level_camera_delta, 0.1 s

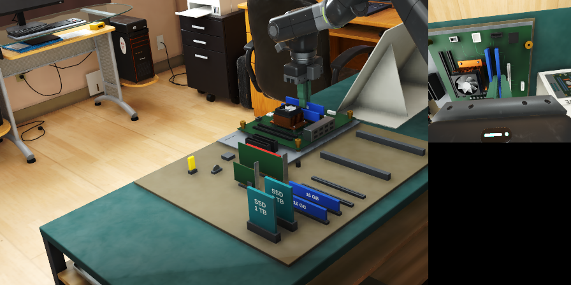R 193 598 1460, 0 100 0, 74 1 67, 5. Base. Camera 670, -4 43 90, 100 10 0

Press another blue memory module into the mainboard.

R500500500500500500495 B500500500
